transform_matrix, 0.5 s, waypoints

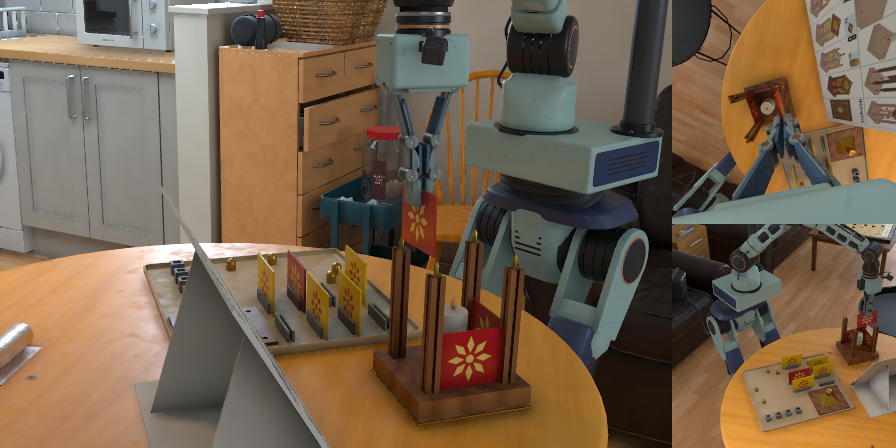R 582 243 272, 2 6 -100, 93 -38 0, 2. Base. Camera 1332 952 535, -63 -72 -29, -76 65 2
matrix: 0.376 0.926 0.025 0.582 0.924 -0.376 0.061 0.243 0.066 0.000 -0.998 0.272; gripper: 0.002
base: 0.000 0.000 0.000

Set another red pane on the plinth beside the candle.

matrix: 0.376 0.927 0.004 0.583 0.927 -0.376 -0.001 0.248 0.001 0.004 -1.000 0.160; gripper: 0.000
